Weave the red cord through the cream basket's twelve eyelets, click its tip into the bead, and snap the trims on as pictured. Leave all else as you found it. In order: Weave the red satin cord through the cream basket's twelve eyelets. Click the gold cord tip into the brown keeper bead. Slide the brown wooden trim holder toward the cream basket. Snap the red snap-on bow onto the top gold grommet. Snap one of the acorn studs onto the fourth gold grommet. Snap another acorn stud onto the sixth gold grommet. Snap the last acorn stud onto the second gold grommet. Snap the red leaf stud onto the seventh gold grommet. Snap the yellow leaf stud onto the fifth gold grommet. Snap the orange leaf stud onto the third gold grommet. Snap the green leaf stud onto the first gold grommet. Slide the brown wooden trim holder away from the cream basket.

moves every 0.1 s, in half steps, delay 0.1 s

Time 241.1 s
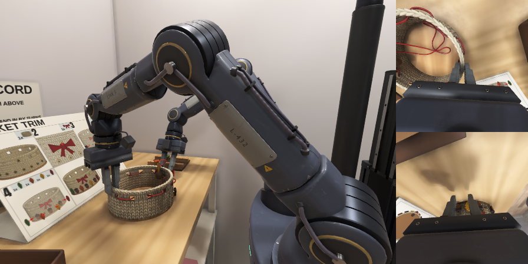C511 R466578439489595470592499461029e538481448 L442569376500600500441500419011e501486327

R463482602585486470500e419524414 L533498483500456500500
R463484599585486473500e419536417 L532498486500456500500
R465486601583486474500 L531498490500462500500
R465488598583486477500 L525498492500466500500
R472496579570488483500 L520498496500476500500
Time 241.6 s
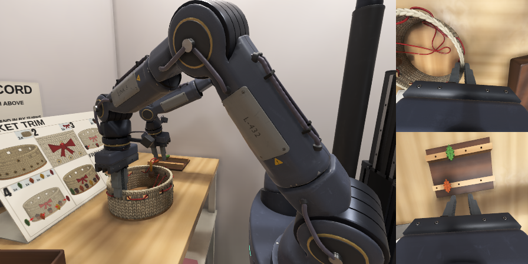C511 R457574466513589543596499473029e518490427 L450569372500600500475500403011e507480325

R480502556552490487500 L516498497500482500500
R490502529529494494500
R498502510
hold
hold
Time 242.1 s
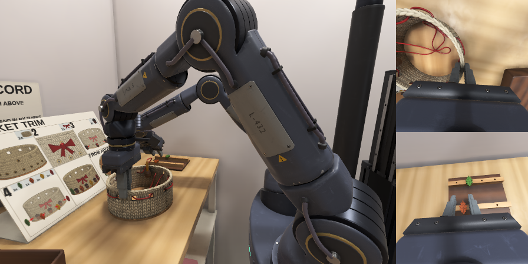C511 R453574476515571569598500478029e512497421 L452569372500600500486500401011e508479325

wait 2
R500504494
R501510492
R498514488
R499516490
R499514493
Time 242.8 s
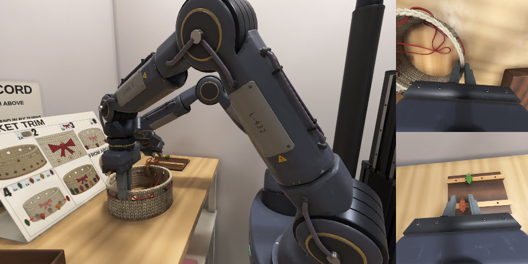C511 R452577475515570569598500478029e511498420 L452569372500600500486500401011e508479325

R502512499
R503508500
R503506500500500500471
hold
hold
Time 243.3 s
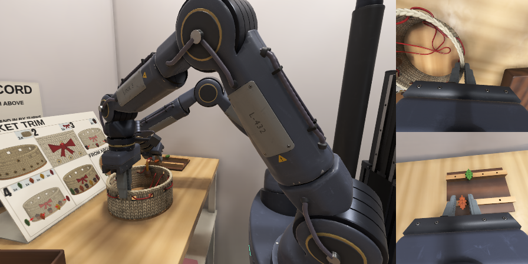C511 R452579474515570569598500478028e510499420 L452569372500600500486500401011e508479325

hold
hold
hold
hold
R502494499
R502486499
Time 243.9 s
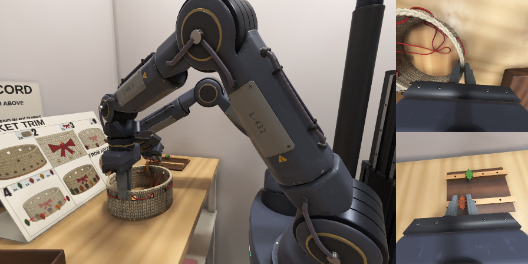C511 R452579474515570569598500478020e510499420 L452569372500600500486500401011e508479325

R502476499
R503474497496500501500 L503498500500498500500
R509476482483504504500
R517480462465508508500
R527486436442510515500
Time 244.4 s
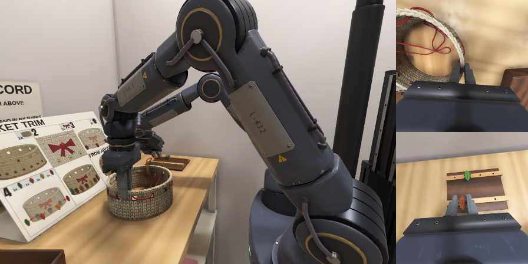C511 R454574470515579560597500476020e515493423 L452569372500600500486500401011e508479325

R535490415426512521500
R539492407418514524500
R538494405417514526500
R538498402415514530500
R536500404418514533500
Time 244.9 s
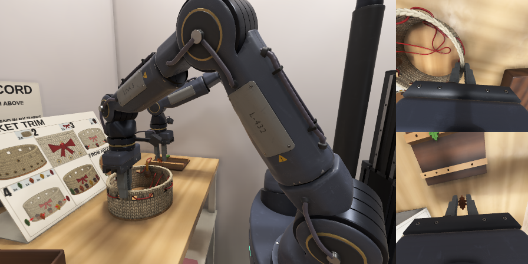C511 R463572447497600493594500465020e535481443 L453569372500600500486500401011e508479325

R538502402419514534500
R536504407422514535500e559500563
R530508424436512530500
R521512448456508522500
R512510471473506512500
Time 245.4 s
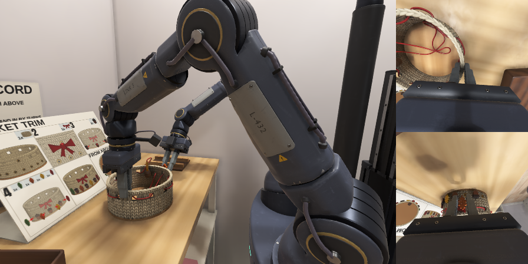C511 R471574426469574440589500455020e549480458 L453569372500600500486500401011e508479325

R505504488
hold
hold
R500514497
R498526494
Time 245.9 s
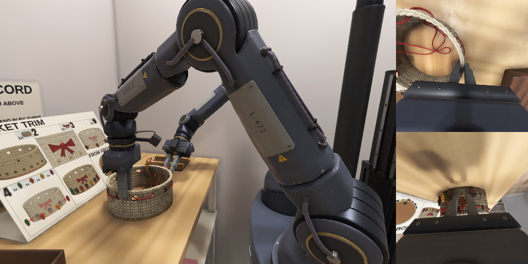C511 R471576424467571437589500454020e549482460 L453569372500600500486500401011e508479325

R495534491500498500500
R495534488
R495524488
R498512488
R499502493
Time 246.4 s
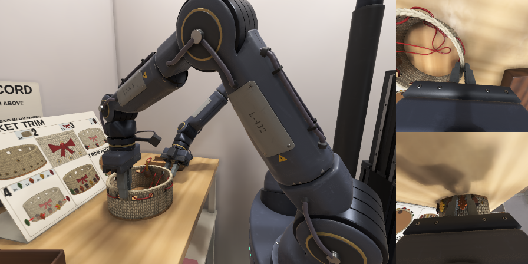C511 R470583422468571437589500454020e543486462 L452569372500600500486500401011e508479325

hold
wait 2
R499498496
R496498493
R497500490
R497502490
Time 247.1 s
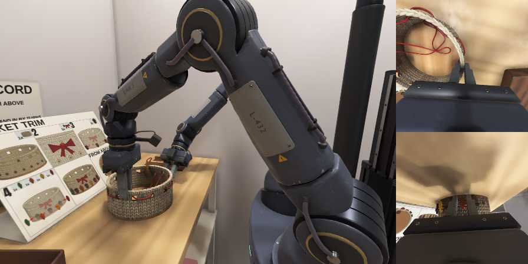C511 R469583421468571437589500454020e543486461 L453569372500600500486500401011e508479325

R495500488 L503498500
R497498487 L504498502
R496498485 L505500506
R493498482 L506502510
R493498480 L509504514
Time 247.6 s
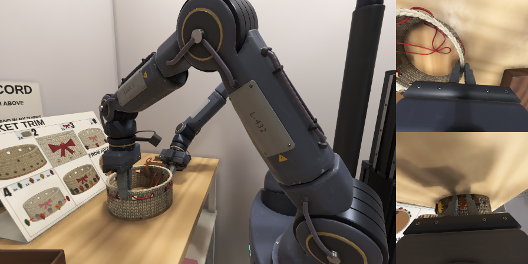C511 R468583419468571438589500454020e542486461 L453569372500600500487500401011e508479325

R493498480 L510504515
hold
L509504516
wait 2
R498498486 L508502512
R501498492 L505500509
R506498498 L504500505
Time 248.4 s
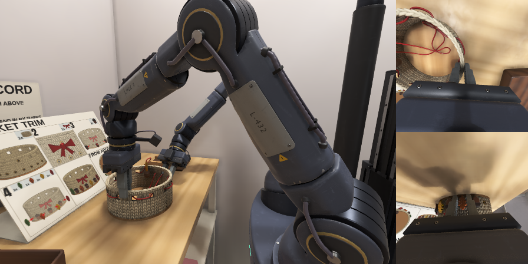C511 R468583419468571438589500454020e542486461 L452569372499600499487499401011e508479325

R508498504498500501500 L501498502
L502498499
R504498502
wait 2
R502498499
R500498497500500500510
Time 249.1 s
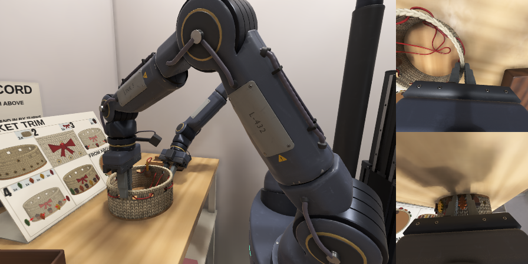C511 R468583419467571437589500454020e542486461 L453569372500600500486500401011e508479325

R500498497500498500508
hold
hold
hold
hold
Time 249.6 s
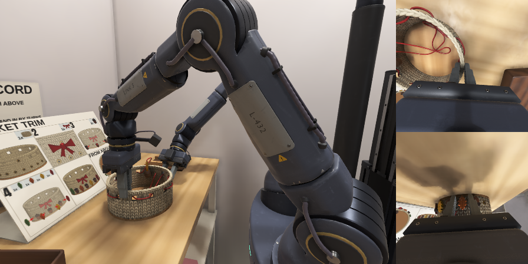C511 R468583419468571437589500455028e542486461 L452569372500600500486500401011e508479325

hold
R507498505
R512498511
R515494521
R513492531503500500500
R505484546515498493500 L507498499500494500500
